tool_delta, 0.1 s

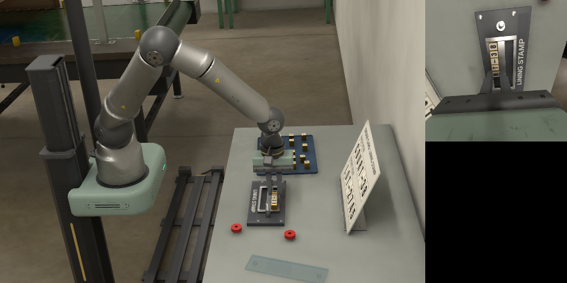R 92 937 1469, 0 100 0, -99 0 13, 15. Base. Camera 977, -4 46 89, 100 9 0

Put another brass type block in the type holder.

R500500504500500500485 B500500500
